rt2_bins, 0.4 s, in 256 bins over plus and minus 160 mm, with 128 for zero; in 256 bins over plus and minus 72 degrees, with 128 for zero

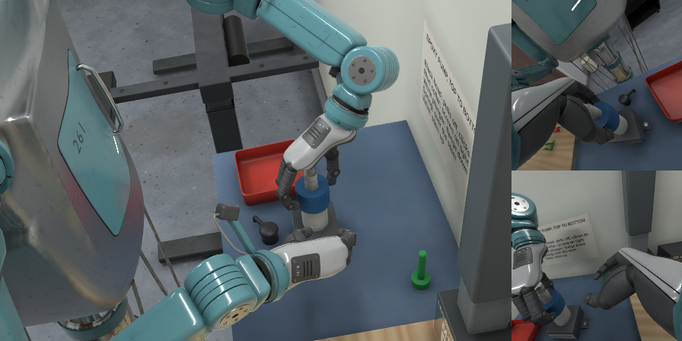R 409 -109 172, 22 79 -57, 96 -26 0, 20, tips 15 22 125, 16 71 125, 6 44 74. L 408 17 131, -1 -1 -100, 92 39 -1, 58, tips 15 -10 124, 21 -83 125, 4 -83 125. Camera 337 -719 955, -1 70 -72, 98 -12 -13

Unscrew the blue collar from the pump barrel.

0 128 128 128 128 128 128 201 128 128 128 128 128 128 128 128 128 128 128 128 127 128 125 101 128 128 128 128 128 128 128 128 128
